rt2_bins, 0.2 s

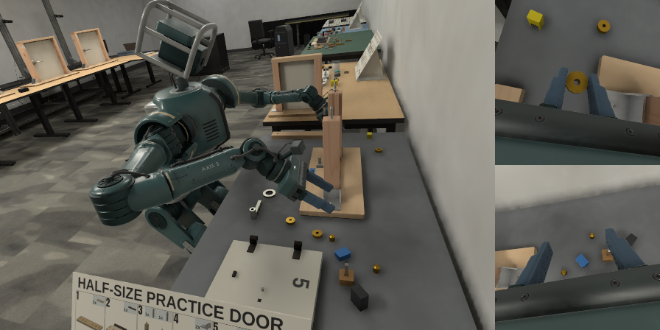R 525 -309 951, 81 7 -58, 9 -100 1, 75. L 539 378 838, 65 0 -76, 1 -100 1, 29. Base. Camera 568 -900 1378, -32 82 -48, 95 29 -14

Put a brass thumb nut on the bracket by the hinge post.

0 128 128 128 128 128 128 82 117 98 133 127 120 83 254 128 128 128
